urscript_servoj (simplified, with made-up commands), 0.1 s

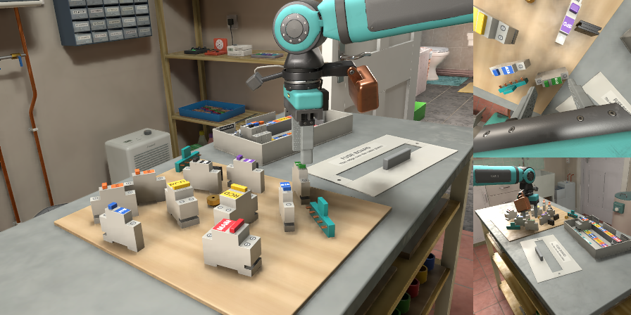R joints -19 4 95 0 81 151, 668 207 101, 0 0 -100, 74 -67 0, 61. Base. Camera 235 829 377, 65 -67 -35, -73 -68 -6
servoj([-0.3283, 0.0743, 1.6549, 0.0033, 1.4069, 2.6328])
rq_move(113)
set_base([0.000, 0.000, 0.0000])

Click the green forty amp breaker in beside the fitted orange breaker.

servoj([-0.3276, 0.0768, 1.6709, 0.0032, 1.3887, 2.6322])
